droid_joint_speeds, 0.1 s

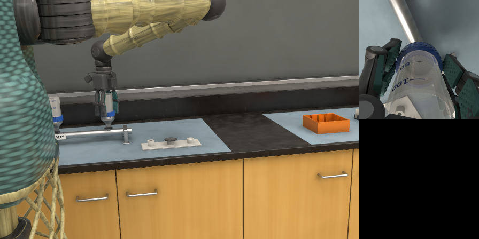R joints 97 48 67 109 88 71 5, 701 -216 1026, 0 0 -100, 82 -58 0, 58. Torso joints 837. Base. Camera -891 -430 1357, 97 -4 -23, -5 -100 -4

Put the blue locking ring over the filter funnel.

[-0.07, 0.02, 0.09, 0.00, -0.03, 0.05, 1.94, 0.53, -0.008, 0.000, 0.000, 0.00]
